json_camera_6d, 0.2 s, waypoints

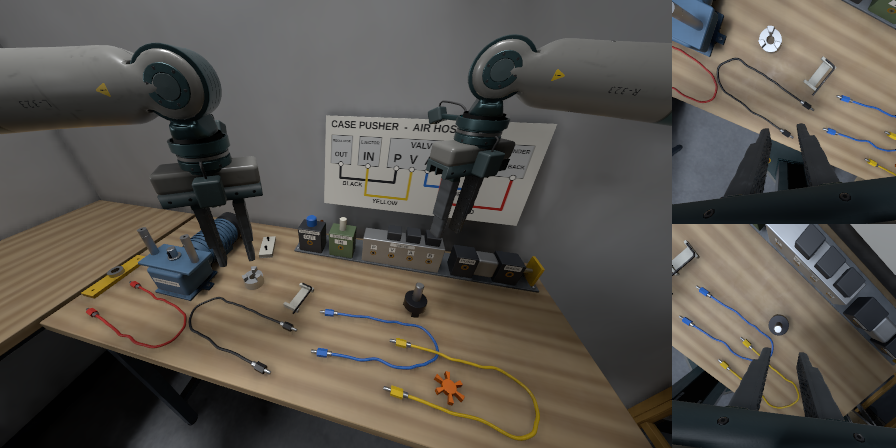R 221 7 447, 0 84 55, 94 -18 28, 36. L -177 55 400, -1 83 56, 94 -18 27, 36. Base. Camera 1362, 0 -83 -55
{"right": {"position": [0.221, 0.007, 0.447], "rotation": [-0.337, -0.517, 0.787, 0.942, -0.184, 0.282], "gripper": 0.036}, "left": {"position": [-0.177, 0.055, 0.400], "rotation": [-0.328, -0.533, 0.780, 0.945, -0.179, 0.275], "gripper": 0.036}, "base": [0.000, 0.000, 0.000]}

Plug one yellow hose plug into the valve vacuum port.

{"right": {"position": [0.210, 0.025, 0.465], "rotation": [-0.487, -0.485, 0.726, 0.873, -0.269, 0.406], "gripper": 0.036}, "left": {"position": [-0.128, 0.106, 0.364], "rotation": [-0.479, -0.485, 0.731, 0.878, -0.266, 0.399], "gripper": 0.036}, "base": [0.001, 0.000, 0.000]}
